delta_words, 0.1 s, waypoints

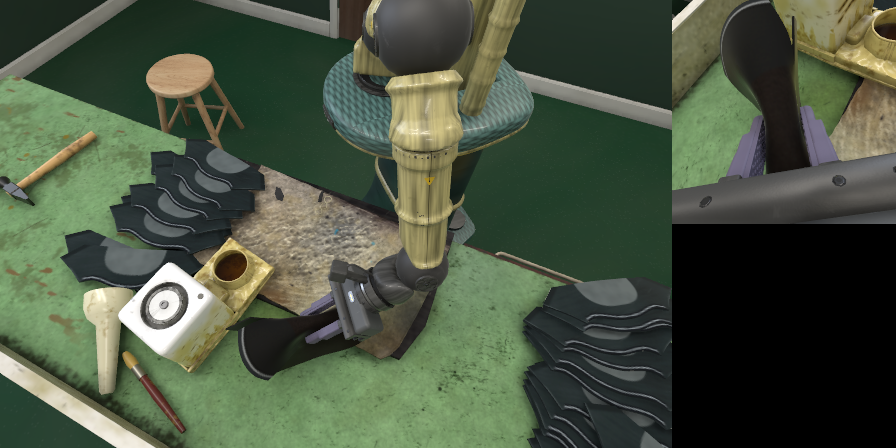R -41 646 217, -75 63 -20, -26 0 97, 33. Camera 758, 0 84 55, 100 0 0

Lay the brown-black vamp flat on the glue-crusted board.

R right 22 up 5 away 43 ccw 2 tipright 1 close 1
